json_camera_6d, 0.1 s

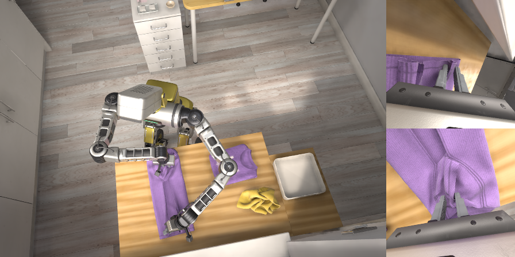R -149 204 1472, 4 40 92, -100 -4 5, 22. L -131 528 1342, -55 59 59, -76 -8 -64, 16. Base. Camera 1459, -4 -40 -91
{"right": {"position": [-0.149, 0.204, 1.472], "rotation": [-0.057, 0.916, -0.396, -0.998, -0.038, 0.055], "gripper": 0.022}, "left": {"position": [-0.131, 0.528, 1.342], "rotation": [0.330, 0.803, -0.496, -0.764, -0.081, -0.640], "gripper": 0.016}, "base": [0.000, 0.000, 0.000]}

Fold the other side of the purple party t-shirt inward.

{"right": {"position": [-0.147, 0.203, 1.470], "rotation": [-0.057, 0.916, -0.396, -0.998, -0.038, 0.055], "gripper": 0.022}, "left": {"position": [-0.130, 0.527, 1.342], "rotation": [0.330, 0.803, -0.496, -0.765, -0.080, -0.639], "gripper": 0.017}, "base": [0.000, 0.000, 0.000]}
